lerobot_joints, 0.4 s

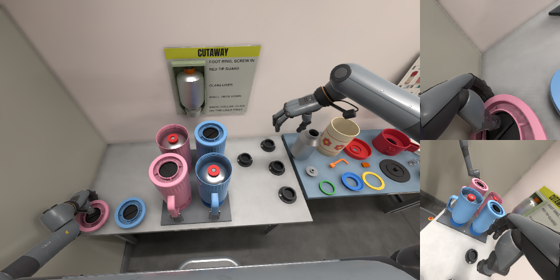R joints 33 74 -34 97 111 -69 -60, 543 -313 378, 0 0 -100, 20 98 0, 60, tips 17 8 124, 27 85 125, 6 85 125, -13 40 67. L joints -4 49 -36 60 1 -7 68, 422 522 32, 0 0 -100, -96 -27 0, 41, tips 17 -18 124, 26 -75 125, 6 -75 125, -13 -40 67. Torso joints 802. Base. Camera 125 -4 869, 61 -3 -79, -5 -100 0
{"right_j1.pos": 32.9, "right_j2.pos": 74.4, "right_j3.pos": -33.7, "right_j4.pos": 96.6, "right_j5.pos": 110.7, "right_j6.pos": -68.8, "right_j7.pos": -60.4, "right_grip.pos": 62, "right_thumb_x.pos": 16.9, "right_thumb_y.pos": 8.2, "right_thumb_z.pos": 123.7, "right_index_x.pos": 27.0, "right_index_y.pos": 84.8, "right_index_z.pos": 125.0, "right_middle_x.pos": 5.6, "right_middle_y.pos": 84.6, "right_middle_z.pos": 124.7, "right_ring_x.pos": -13.1, "right_ring_y.pos": 40.4, "right_ring_z.pos": 66.6, "left_j1.pos": -4.2, "left_j2.pos": 49.1, "left_j3.pos": -36.4, "left_j4.pos": 59.7, "left_j5.pos": 1.0, "left_j6.pos": -7.3, "left_j7.pos": 68.3, "left_grip.pos": 42, "left_thumb_x.pos": 17.1, "left_thumb_y.pos": -17.8, "left_thumb_z.pos": 123.7, "left_index_x.pos": 26.1, "left_index_y.pos": -75.1, "left_index_z.pos": 124.9, "left_middle_x.pos": 5.6, "left_middle_y.pos": -75.0, "left_middle_z.pos": 124.8, "left_ring_x.pos": -13.1, "left_ring_y.pos": -40.2, "left_ring_z.pos": 66.7, "t1.pos": 801.8, "forward.pos": 0.0, "left.pos": 0.0, "turn_left.pos": 0.0}

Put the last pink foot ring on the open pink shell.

{"right_j1.pos": 32.8, "right_j2.pos": 74.4, "right_j3.pos": -33.7, "right_j4.pos": 96.6, "right_j5.pos": 110.7, "right_j6.pos": -68.8, "right_j7.pos": -60.4, "right_grip.pos": 63, "right_thumb_x.pos": 17.1, "right_thumb_y.pos": 7.8, "right_thumb_z.pos": 123.6, "right_index_x.pos": 27.3, "right_index_y.pos": 84.9, "right_index_z.pos": 125.0, "right_middle_x.pos": 5.6, "right_middle_y.pos": 84.7, "right_middle_z.pos": 124.8, "right_ring_x.pos": -13.2, "right_ring_y.pos": 40.4, "right_ring_z.pos": 66.7, "left_j1.pos": -4.3, "left_j2.pos": 49.1, "left_j3.pos": -36.4, "left_j4.pos": 59.8, "left_j5.pos": 1.0, "left_j6.pos": -7.3, "left_j7.pos": 68.3, "left_grip.pos": 28, "left_thumb_x.pos": 17.2, "left_thumb_y.pos": -24.1, "left_thumb_z.pos": 123.7, "left_index_x.pos": 24.8, "left_index_y.pos": -65.8, "left_index_z.pos": 125.0, "left_middle_x.pos": 5.6, "left_middle_y.pos": -67.3, "left_middle_z.pos": 124.8, "left_ring_x.pos": -13.1, "left_ring_y.pos": -40.2, "left_ring_z.pos": 66.8, "t1.pos": 801.8, "forward.pos": 0.0, "left.pos": 0.0, "turn_left.pos": 0.0}
